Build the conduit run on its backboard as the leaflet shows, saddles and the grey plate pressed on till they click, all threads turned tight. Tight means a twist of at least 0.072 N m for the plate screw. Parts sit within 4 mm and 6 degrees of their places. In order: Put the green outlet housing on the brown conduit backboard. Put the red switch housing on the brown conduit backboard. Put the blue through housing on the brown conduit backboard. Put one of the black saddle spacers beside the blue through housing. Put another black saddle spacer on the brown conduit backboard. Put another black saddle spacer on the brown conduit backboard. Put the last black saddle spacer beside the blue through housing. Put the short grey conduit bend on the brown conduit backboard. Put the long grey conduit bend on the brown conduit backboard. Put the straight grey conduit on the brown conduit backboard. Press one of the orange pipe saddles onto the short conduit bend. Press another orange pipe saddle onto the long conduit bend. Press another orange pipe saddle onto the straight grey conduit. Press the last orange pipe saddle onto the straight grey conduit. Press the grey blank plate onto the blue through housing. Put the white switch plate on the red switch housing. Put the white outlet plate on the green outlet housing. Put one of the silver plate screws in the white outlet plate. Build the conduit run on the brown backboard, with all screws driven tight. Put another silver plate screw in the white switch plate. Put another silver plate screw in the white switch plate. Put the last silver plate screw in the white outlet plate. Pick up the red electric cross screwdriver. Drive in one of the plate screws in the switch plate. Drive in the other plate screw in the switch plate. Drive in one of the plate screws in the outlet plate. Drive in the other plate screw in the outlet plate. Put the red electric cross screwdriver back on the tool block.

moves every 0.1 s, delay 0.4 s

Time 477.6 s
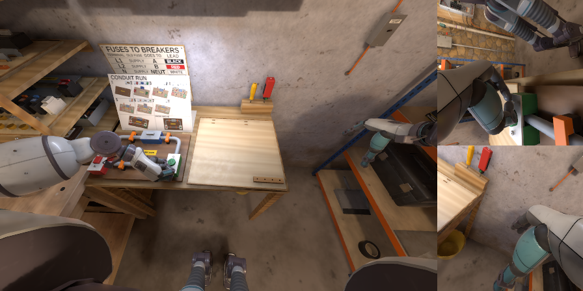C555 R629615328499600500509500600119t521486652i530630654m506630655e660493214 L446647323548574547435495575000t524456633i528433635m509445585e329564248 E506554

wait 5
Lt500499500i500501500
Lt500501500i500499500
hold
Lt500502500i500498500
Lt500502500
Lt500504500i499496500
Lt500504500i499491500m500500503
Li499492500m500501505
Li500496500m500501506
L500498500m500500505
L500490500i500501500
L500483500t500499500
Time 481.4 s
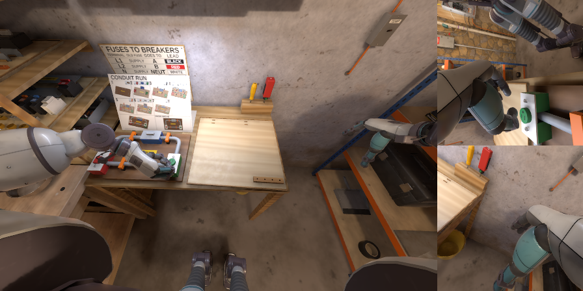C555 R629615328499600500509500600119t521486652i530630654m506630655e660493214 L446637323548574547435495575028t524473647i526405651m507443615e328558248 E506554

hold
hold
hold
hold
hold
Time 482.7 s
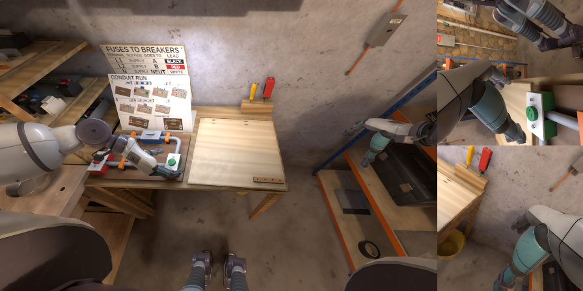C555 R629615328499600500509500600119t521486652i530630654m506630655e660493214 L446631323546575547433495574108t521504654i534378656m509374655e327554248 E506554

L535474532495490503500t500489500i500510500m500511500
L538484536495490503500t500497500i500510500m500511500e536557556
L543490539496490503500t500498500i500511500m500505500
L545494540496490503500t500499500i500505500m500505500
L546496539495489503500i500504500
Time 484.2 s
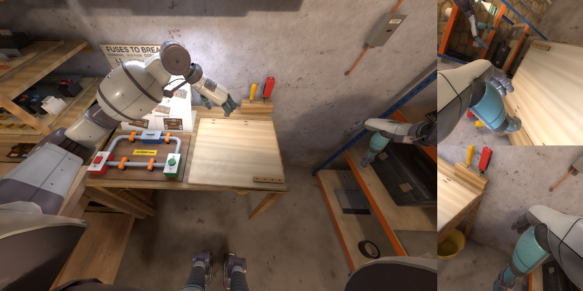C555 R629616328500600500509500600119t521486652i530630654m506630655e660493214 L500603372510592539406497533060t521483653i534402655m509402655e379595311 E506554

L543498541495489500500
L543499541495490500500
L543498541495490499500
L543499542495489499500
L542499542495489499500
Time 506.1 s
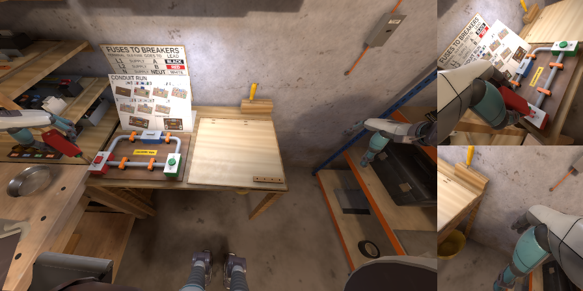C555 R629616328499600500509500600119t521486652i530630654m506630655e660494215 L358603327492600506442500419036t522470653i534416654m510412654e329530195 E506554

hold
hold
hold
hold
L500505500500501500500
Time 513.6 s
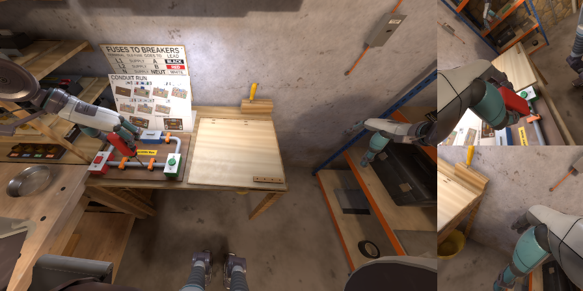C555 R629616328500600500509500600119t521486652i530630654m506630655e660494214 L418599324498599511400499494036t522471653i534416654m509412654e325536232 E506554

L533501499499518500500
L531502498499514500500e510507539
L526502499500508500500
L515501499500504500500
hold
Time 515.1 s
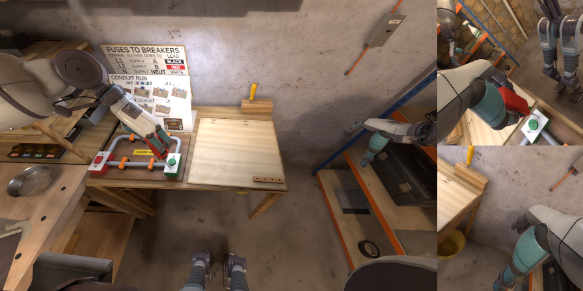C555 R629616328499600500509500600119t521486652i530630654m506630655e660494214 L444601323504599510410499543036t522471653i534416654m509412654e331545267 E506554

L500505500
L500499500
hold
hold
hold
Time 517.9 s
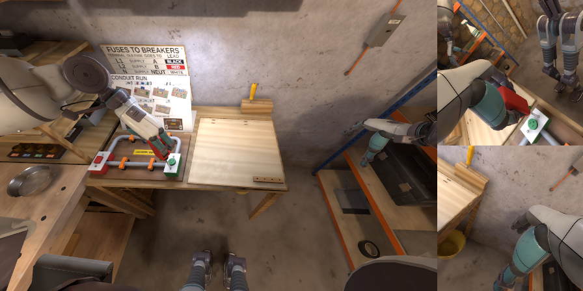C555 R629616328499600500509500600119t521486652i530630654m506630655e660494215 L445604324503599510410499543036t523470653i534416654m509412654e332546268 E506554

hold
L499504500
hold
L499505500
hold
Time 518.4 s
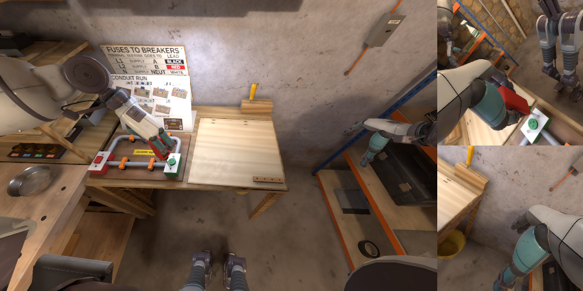C555 R629616328499600500509500600119t521486652i530630654m506630655e660494215 L445605324504599511410499544036t523470653i534416654m509412654e332546268 E506554

hold
hold
hold
L499504500499501500500
L499505500
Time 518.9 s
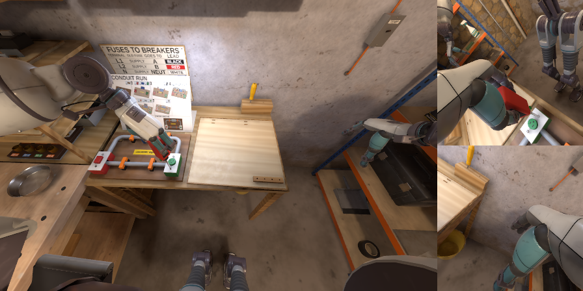C555 R629616328499600500509500600119t521486652i530630654m506630655e660494215 L445605324504599511410499544036t523470653i534416654m509412654e332546268 E506554

hold
hold
hold
hold
hold
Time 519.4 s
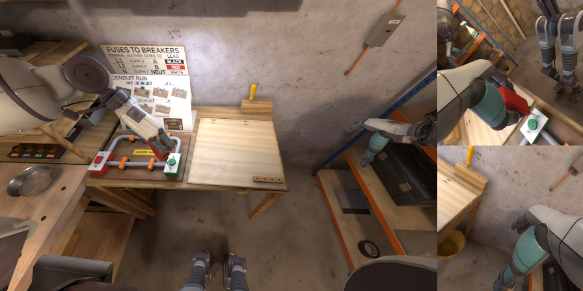C555 R629616328499600500509500600119t521486652i530630654m506630655e660494215 L445605323504599510411499545036t523470653i534416654m509412654e332546268 E506554

L500504500500501500500
L500505500
L500499500500500500500
L499499501
Lt497461487i497523493m499515495
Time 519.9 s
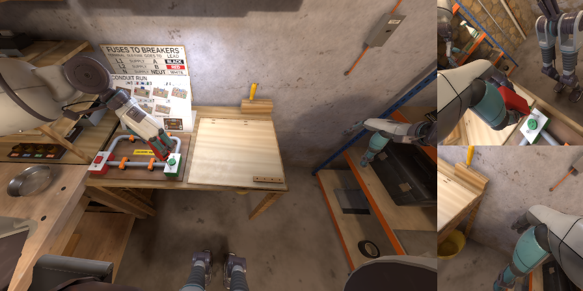C555 R629616328499600500509500600119t521486652i530630654m506630655e660494215 L445605323504599510410499545036t523470653i534416654m509412654e332546268 E506554

hold
Lt491462487i498525492
hold
hold
hold
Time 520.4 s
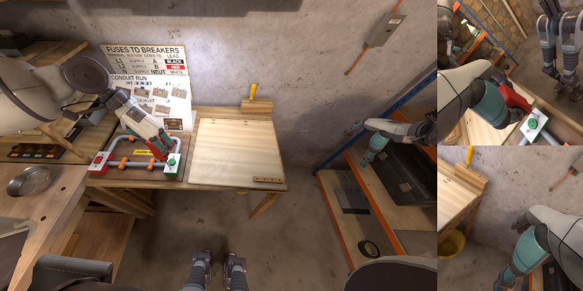C555 R629616328499600500509500600119t521486652i530630654m506630655e660494214 L445605323503599510410498543034t530469653i533413654m509415654e332546268 E506554

Lt496461486i497523493
L500500500500498500500
L500500500500492500500
L500499500500488500500
L501499500500486500500
L501498500500485500500
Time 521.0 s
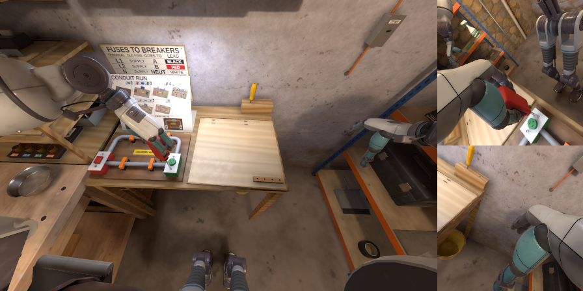C555 R629616328499600500509500600119t521486652i530630654m506630655e660494214 L445605323504599510410499544035t525470653i534415654m509413654e332546268 E506554

L500498500500485500500
L500497500500488500500i498521493m499518493
L500497500500493500500
L500495500
L500493500
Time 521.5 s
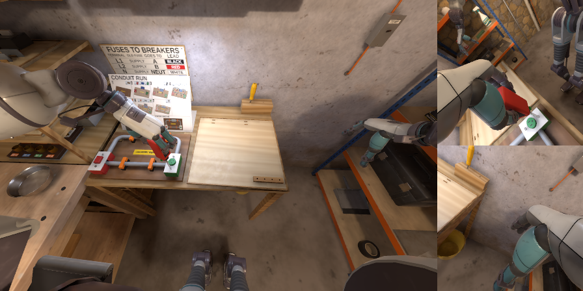C555 R629616328499600500509500600119t521486652i530630654m506630655e660494214 L445605324502599510403499525036t520470653i534416654m509411654e330545263 E506554

L500490503501502500500t504462487
L500487509501504500500
L501488520500507500500
L502493535500512500500
L501500538500514499500
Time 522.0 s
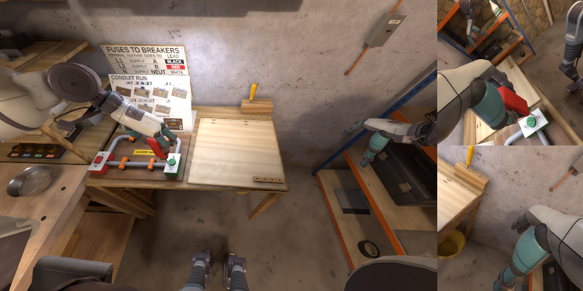C555 R629616328499600500509500600119t521486652i530630654m506630655e660494214 L445603324500599510401499514036t519470653i534416654m509411654e329544260 E506554

L500505528500512499500
L499506513501507500500e505501512
L499503503t505462486
hold
L500499498500500500500
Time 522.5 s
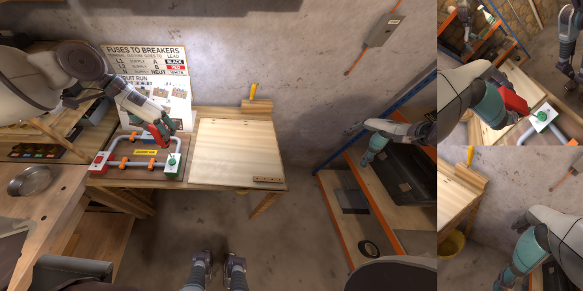C555 R629616328500600500509500600119t521486652i530630654m506630655e660494215 L445599335503599511404500529036t519470653i534416654m509411654e333546272 E506554

hold
L500500501
L500501501
L500502499
L501503498
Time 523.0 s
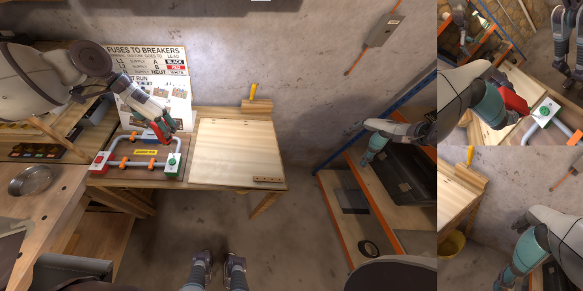C555 R629616329499600500509500600119t521486652i530630654m506630655e661494215 L445601339504599511406500535036t520470653i534416654m509411654e335547275 E506554

L501504498t505461487
L501505499
L500505500
L500505500
L500505499
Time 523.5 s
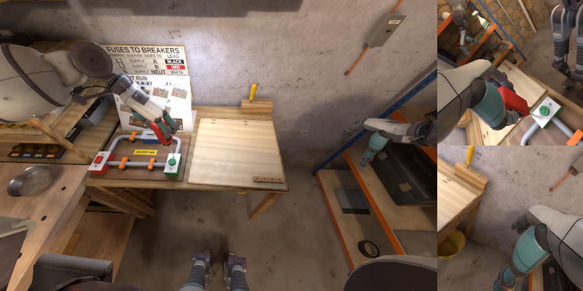C555 R629616329499600500509500600119t521486652i530630654m506630655e661494215 L445602339504599511406500535036t520470653i534416654m509411654e334547275 E506554

L500499499
hold
L500499501t506461486i497522493m499518494
hold
hold
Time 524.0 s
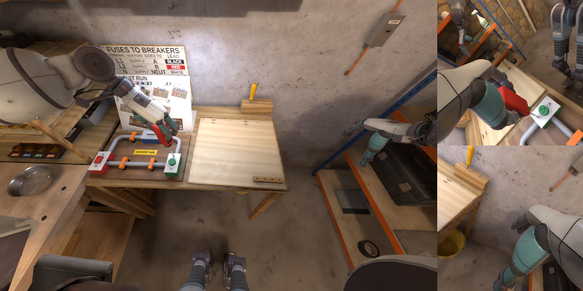C555 R629616329499600500509500600119t521486652i530630654m506630655e661494215 L445604339504599512406500535036t521470653i534416654m509411654e335548275 E506554

hold
hold
L500502500
L500504500
L500506499
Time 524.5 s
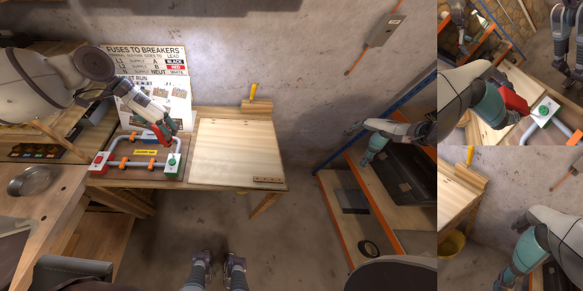C555 R629616328499600500509500600119t521486652i530630654m506630655e661494215 L445604339504599511406499535036t522470653i534416654m509412654e335548275 E506554

hold
hold
L500505501
L500505501499501500500
hold
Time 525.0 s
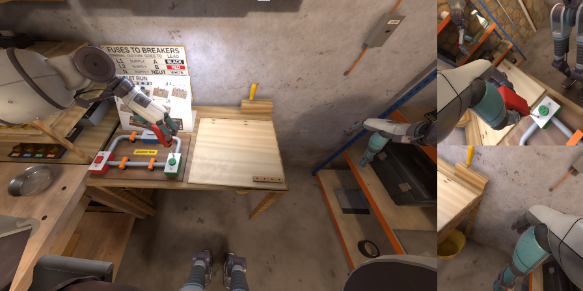C555 R629616329499600500509500600119t521486652i530630654m506630655e661495215 L445604339504599512406499535036t522470653i534416654m509412654e334548275 E506554

hold
hold
L499504500
hold
L500504501
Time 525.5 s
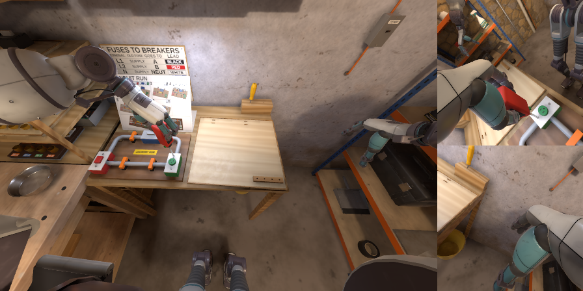C555 R629616329499600500509500600119t521486652i530630654m506630655e661495215 L445604339503599511406499535036t522470653i534416654m509412654e335548276 E506554

hold
L500504501500501500500
L500505500
hold
hold
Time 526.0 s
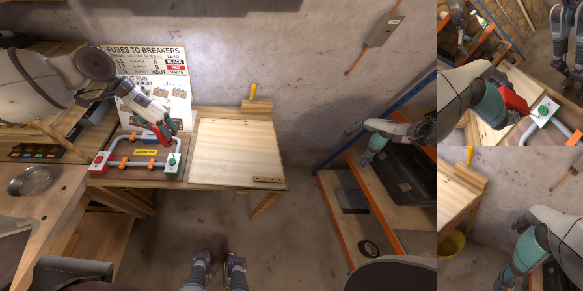C555 R629616329499600500509500600119t521486652i530630654m506630655e661494215 L445604339503599511406499535036t522470653i534416654m509412654e335548275 E506554

hold
hold
hold
hold
hold
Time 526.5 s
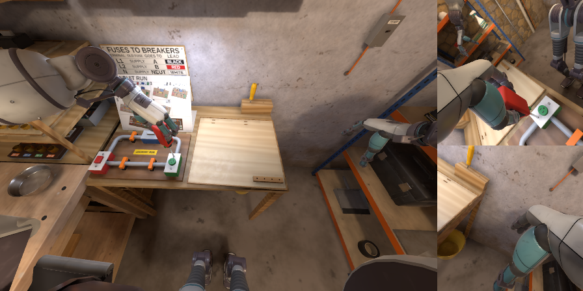C555 R629616329499600500509500600119t521486652i530630654m506630655e660494215 L445605339503599511407499536036t522470653i534416654m509412654e335548276 E506554

L500505500
hold
hold
L499505501500501499500
hold
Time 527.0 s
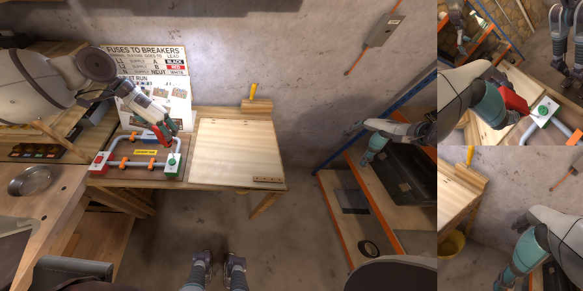C555 R629616329499600500509500600119t521486652i530630654m506630655e660494215 L445605339503599511407499536036t522470653i534416654m509412654e335548276 E506554

hold
hold
hold
L500505500
hold
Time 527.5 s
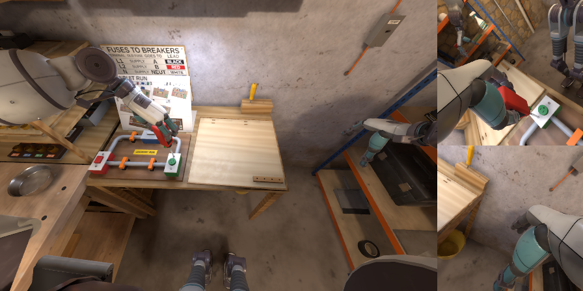C555 R629616329499600500509500600119t521486652i530630654m506630655e660494215 L445605339504599512407499537036t522470653i534416654m509412654e335548275 E506554

hold
L500499500500500500500
hold
hold
L500500500m499515495
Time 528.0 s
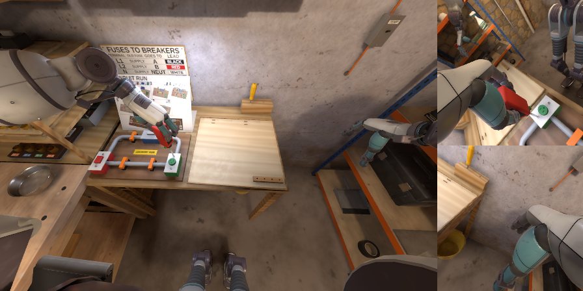C555 R629616329499600500509500600119t521486652i530630654m506630655e660494215 L445605339504599512407499536035t523470653i534416654m509412654e335548275 E506554

L500500500
hold
L501499500500497500500
L501499500500493500500
L501499500500490499500t500461486
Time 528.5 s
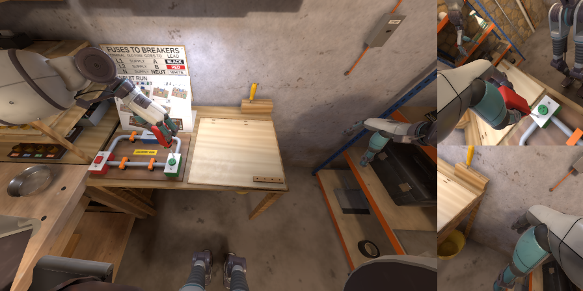C555 R629616329499600500509500600119t521486652i530630654m506630655e660494215 L445605339503599512407499536035t525470653i534415654m509413654e335548275 E506554

L500498500500490499500
L500497499500493500500
L500496499
L501494500
L501492501
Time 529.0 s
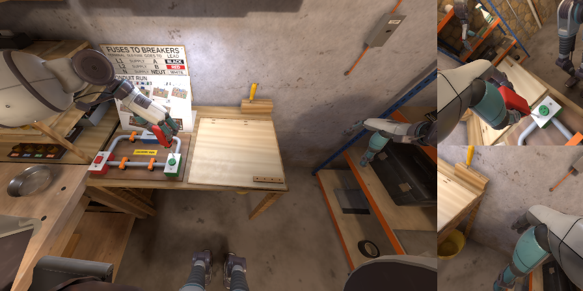C555 R629616328499600500509500600119t521486652i530630654m506630655e660494214 L445605339502599512403499526035t524470653i534415654m509413654e334548273 E506554

L505488503
L510486507
L524489517500499500500
L537494526499497500500
L547498531499496500500e527506551
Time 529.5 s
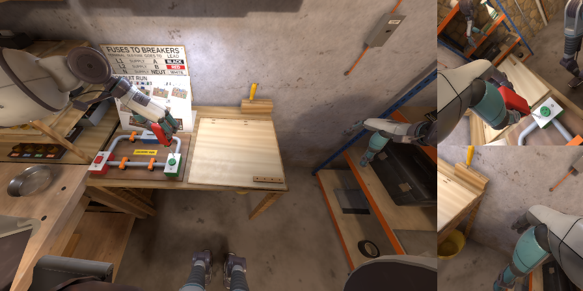C555 R629616329499600500509500600119t521486652i530630654m506630655e660494214 L446602339502599512402499522035t524470653i534415654m509413654e333547272 E506554

L550499532500495500500t500461486e530504550
L551499530501494499500e532504547
L551499527501494499500e534506545
L551499526501494499500e537505544
L552500526501495500500e538503542
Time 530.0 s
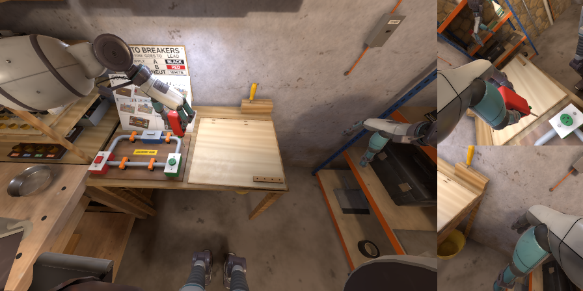C555 R629616328500600500509500600119t521486652i530630654m506630655e661494214 L461599349501599511402499518035t524470653i534415654m509413654e341549288 E506554

L553500525501495500500e540502540
L554500525501494499500e541502537
L554500524501494499500e542501535
L553500524501494499500e544500533
L552500525501495499500e546500531
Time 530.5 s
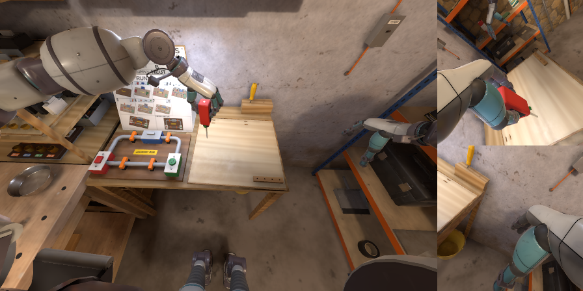C555 R629616329500600500509500600119t521486652i530630654m506630655e661494215 L487599363500599511400499509036t522470653i534415654m509412654e360551311 E506554

L551500527501494499500e547500528
L550499530501494499500e548499526
L549500533501494500500e549499523
L547500536501494500500e549499521
L544500538501494499500e549498518
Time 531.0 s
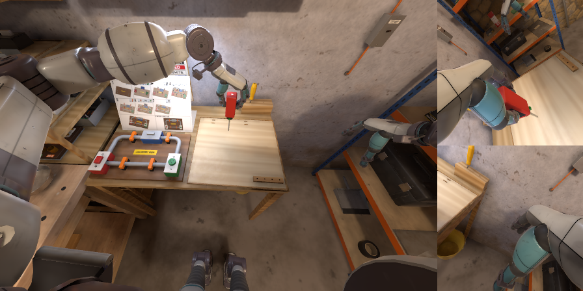C555 R629616328500600500509500600119t521486652i530630654m506630655e660494215 L514599376500599511400500499036t522470653i534415654m509412654e382552329 E506554

L541500540501495499500e548499516
L539500543502495499500e550499514
L538499545502494499500e551498512
L536500546501494500500e553498509
L535499548501494500500e555497507
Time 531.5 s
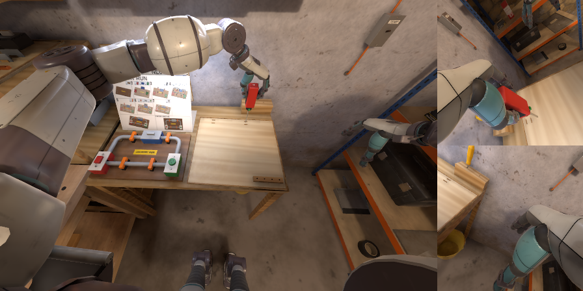C555 R629616329500600500509500600119t521486652i530630654m506630655e660495215 L538600393499600510401500489036t522470653i534415654m509412654e407551341 E506554

L533500548502494500500e558498505
L532500549502495499500e561497502
L529500547502496499500
L523501538
L516501527
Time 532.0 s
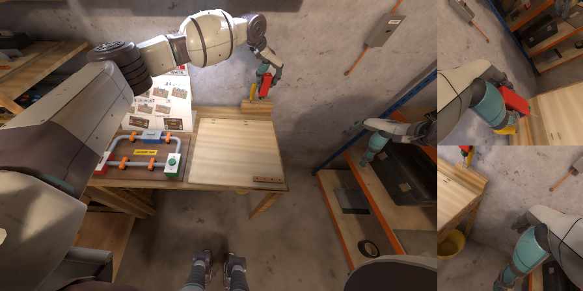C555 R629616328500600500509500600119t521486652i530630654m506630655e660494215 L557600416498600509402500480036t521470653i534415654m509412654e435551346 E506554

L508500515
hold
hold
hold
hold
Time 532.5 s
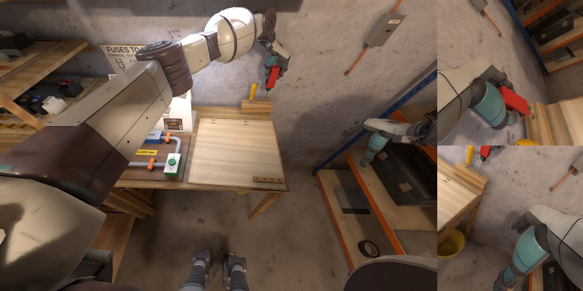C555 R629616328499600500509500600119t521486652i530630654m506630655e660494215 L569601434499600509403501475036t521470653i534415654m509412654e464550345 E506554

hold
L502501507
L503501512t504461486m499517494
L503501510
hold
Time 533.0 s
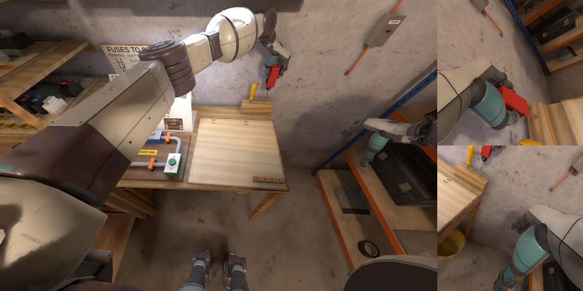C555 R629616328499600500509500600119t521486652i530630654m506630655e661494215 L569601435499599511403501475036t521470653i534415654m509412654e466550345 E506554

hold
hold
hold
hold
hold
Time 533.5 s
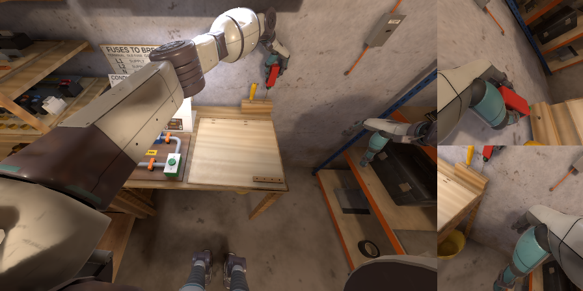C555 R629616328499600500509500600119t521486652i530630654m506630655e660494215 L570602438499599510403501475036t522470653i534415654m509412654e473549343 E506554

L501500500
L500501499
L499502499
L499503499
L500504500
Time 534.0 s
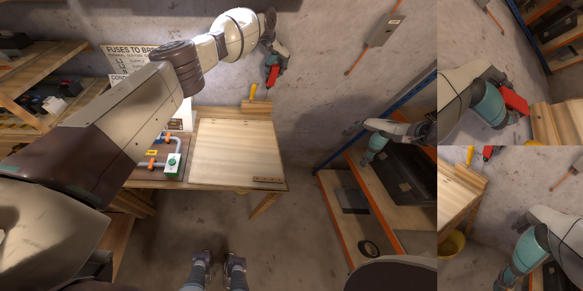C555 R629616328499600500509500600119t521486652i530630654m506630655e660494215 L570602438499599511403501475036t522470653i534415654m509412654e473549343 E506554

L500504500
L500505500
L500504499
L500505499
L500504500
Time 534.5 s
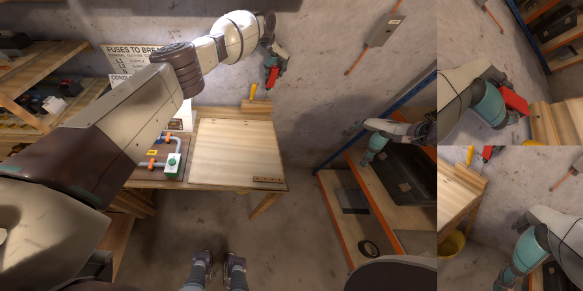C555 R629616328499600500509500600119t521486652i530630654m506630655e661494215 L570604438499599511403501475036t522470653i534415654m509412654e473550343 E506554

L500503500
hold
hold
hold
L500505499
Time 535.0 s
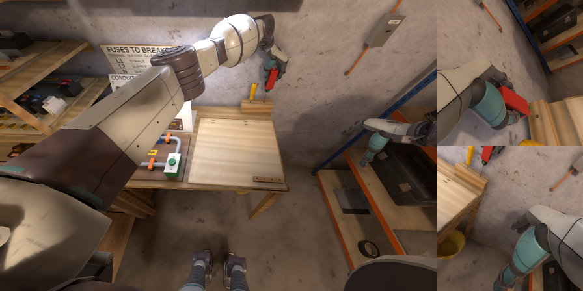C555 R629616328499600500509500600119t521486652i530630654m506630655e661494215 L570606438499599511403501475036t522470653i534415654m509412654e473552343 E506554

L500511499
L500516500
L500515501
L500514500
L500515499
L499515499
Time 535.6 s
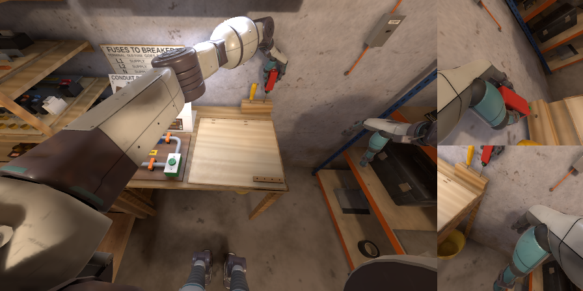C555 R629616329499600500509500600119t521486652i530630654m506630655e661494215 L570609438499599511403501475036t522470653i534415654m509412654e473554343 E506554

L499513500e502503499
Le501500500
L500501500
hold
hold
